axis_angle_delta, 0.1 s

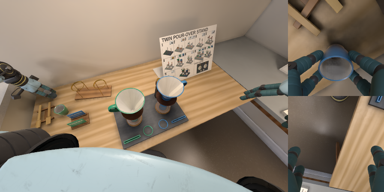R 362 -377 1021, 0 0 -100, 63 78 0, 112, tips 19 -66 131, 19 66 132, -19 66 132, -19 -66 131. L 348 671 826, 19 -4 -98, 18 98 0, 38, tips 19 27 131, 19 -28 131, -19 -27 131, -19 28 131. Base. Head 12 57. Camera 120 15 1342, 53 11 -84, 20 -98 0

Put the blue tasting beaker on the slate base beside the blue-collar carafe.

right position: 0.0 0.0 0.0; rotation: 0.99 -0.15 -0.05 0.1; gripper: 11.1; index: 0.0 -0.1 0.0; middle: 0.0 -0.1 0.0; ring: 0.0 0.0 0.0
left position: 0.0 -0.2 2.0; rotation: 0.09 0.05 -0.99 2.3; gripper: 2.4; thumb: 0.0 -0.7 -0.1; index: 0.0 1.2 -0.3; middle: 0.0 1.2 -0.3; ring: 0.0 -1.2 -0.2
base: 0.0 0.0 0.0
